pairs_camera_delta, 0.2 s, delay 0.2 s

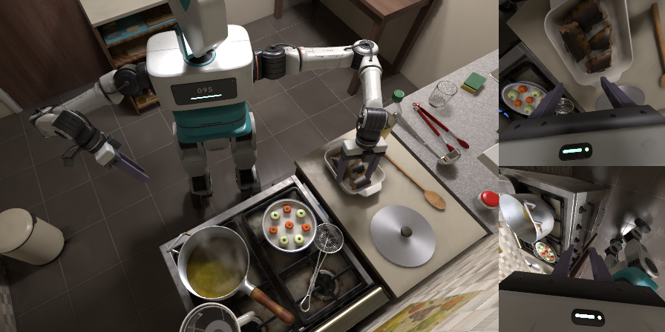R -345 27 988, 50 52 69, -50 -48 72, 40. L 365 39 1081, 2 67 74, 99 -11 7, 93. Base. Camera 1978, -1 -48 -88

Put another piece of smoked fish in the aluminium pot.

R: position x=+0 y=+0 z=+0 | L: position x=+47 y=-24 z=+29 rotation rx=+1.5 ry=-3.2 rz=-7.2 | base forward=+0 left=+0 turn_left=+0.0
